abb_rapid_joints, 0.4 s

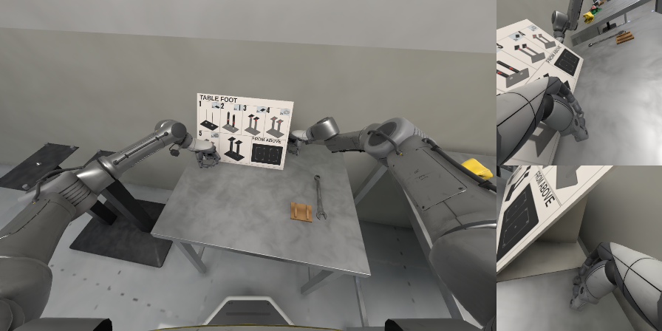R joints 75 32 -133 39 26 29 97, 816 -215 752, -4 12 -99, 80 59 4, 13, tips 16 31 121, 18 72 123, 7 47 80, -11 43 71. L joints 47 43 -47 84 89 -61 -34, 675 169 795, -10 -8 -99, -34 94 -4, 4, tips 17 -36 121, 19 -64 123, 7 -49 67, -11 -47 60. Torso joints 707. Base. Head 0 48. Camera 135 1 1403, 67 0 -75, 0 -100 0
T_ROB_R: MoveAbsJ [74.7,32.5,-133.2,39.3,26.2,29.0,96.8], vmax, fine, tool0;
T_ROB_R: g_MoveTo 12.8;
T_ROB_R: Set_thumb [16.5,30.6,121.4];
T_ROB_R: Set_index [17.7,71.9,123.4];
T_ROB_R: Set_middle [6.8,47.3,80.2];
T_ROB_R: Set_ring [-10.7,43.4,71.0];
T_ROB_L: MoveAbsJ [47.3,42.8,-47.2,84.0,89.3,-60.8,-34.2], vmax, fine, tool0;
T_ROB_L: g_MoveTo 4.2;
T_ROB_L: Set_thumb [17.4,-36.1,121.5];
T_ROB_L: Set_index [18.6,-64.1,123.2];
T_ROB_L: Set_middle [7.3,-48.8,67.3];
T_ROB_L: Set_ring [-10.8,-46.6,59.7];
Set_torso [706.7];
Set_base [0.0,0.0,0.0];
Set_head [0.1,47.9];

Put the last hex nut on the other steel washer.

T_ROB_R: MoveAbsJ [74.4,32.2,-133.3,38.9,26.3,29.1,96.8], vmax, fine, tool0;
T_ROB_R: g_MoveTo 4.8;
T_ROB_R: Set_thumb [17.6,35.7,122.1];
T_ROB_R: Set_index [19.0,64.2,123.5];
T_ROB_R: Set_middle [6.7,47.5,80.0];
T_ROB_R: Set_ring [-10.8,43.4,71.1];
T_ROB_L: MoveAbsJ [47.3,42.8,-47.2,83.9,89.4,-60.8,-34.3], vmax, fine, tool0;
T_ROB_L: g_MoveTo 0.5;
T_ROB_L: Set_thumb [17.3,-45.0,118.4];
T_ROB_L: Set_index [19.8,-55.9,119.2];
T_ROB_L: Set_middle [7.3,-48.8,67.2];
T_ROB_L: Set_ring [-10.8,-46.6,59.6];
Set_base [0.0,-0.1,0.0];
Set_head [-0.1,47.9];
